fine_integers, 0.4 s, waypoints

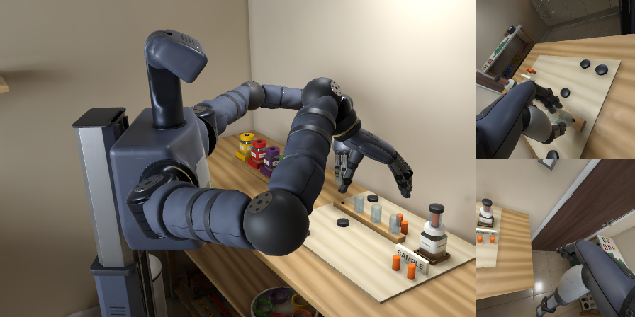R 487 -149 389, 0 0 -100, 100 0 0, 96, tips 15 -12 123, 21 106 124, 4 106 125, -13 107 122, -28 104 102. L 485 481 141, 0 0 -100, -2 100 0, 24, tips 15 -26 124, 24 -65 125, 6 -65 125, -10 -40 60, -21 -39 54. Base. Camera 323 -1098 857, -10 92 -39, 99 9 -5
48701,-14904,38894,-22204,-22204,9,9600,1495,-1204,12306,2110,10564,12424,395,10632,12533,-1254,10668,12163,-2814,10436,10223,48505,48094,14097,261,-31406,-53,2365,1518,-2619,12412,2411,-6473,12488,553,-6495,12528,-951,-4010,5967,-2101,-3920,5394,0,0,0

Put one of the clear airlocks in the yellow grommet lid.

48642,-14863,38919,-22215,-22207,2,9600,1492,-1200,12307,2113,10562,12425,393,10631,12533,-1256,10666,12164,-2816,10434,10224,42273,55935,18240,7321,-30549,30,866,1639,-4459,11880,2244,-5547,12209,546,-5467,12142,-953,-4111,5709,-2112,-4058,5189,-2,3,-1
